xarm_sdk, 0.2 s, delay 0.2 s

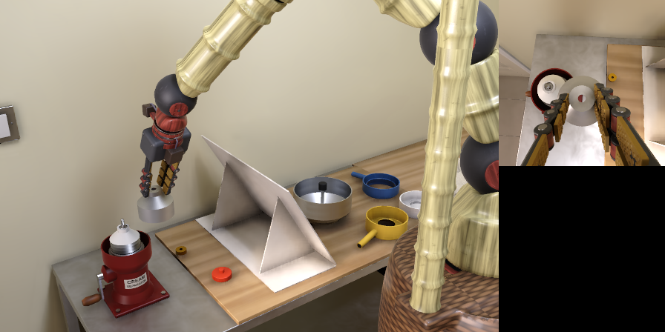R 564 459 1075, 46 10 -88, 23 -97 0, 35. Camera -569 737 1656, 82 -37 -43, -43 -90 -3
arm.set_servo_cartesian([564.2, 459.1, 1075.2, 179.8, -28.2, 13.2])
arm.set_gripper_position(228)

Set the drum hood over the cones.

arm.set_servo_cartesian([562.4, 467.9, 1086.2, 179.8, -28.1, 13.7])
arm.set_gripper_position(8)
